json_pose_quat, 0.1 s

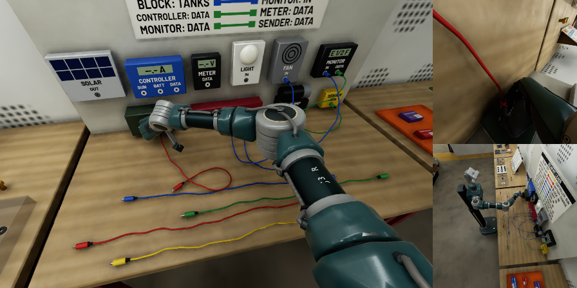R 734 83 34, 79 -22 -57, -3 91 -41, 3, tips 18 34 106, 18 58 108, 7 46 62, -10 43 56, -22 42 50. Base. Head -12 45. Camera 134 -18 522, 69 -15 -71, -21 -98 0
{"arm": {"position": [0.734, 0.083, 0.034], "rotation": [0.429, -0.106, 0.879, -0.179], "gripper": 0.003, "thumb": [0.018, 0.034, 0.106], "index": [0.018, 0.058, 0.108], "middle": [0.007, 0.046, 0.062], "ring": [-0.010, 0.043, 0.056], "little": [-0.022, 0.042, 0.050]}, "base": [0.000, 0.000, 0.000], "head": [-0.210, 0.784]}

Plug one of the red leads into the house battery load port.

{"arm": {"position": [0.739, 0.083, 0.035], "rotation": [0.430, -0.106, 0.878, -0.181], "gripper": 0.000, "thumb": [0.019, 0.052, 0.096], "index": [0.023, 0.039, 0.096], "middle": [0.007, 0.046, 0.063], "ring": [-0.010, 0.043, 0.055], "little": [-0.021, 0.042, 0.051]}}
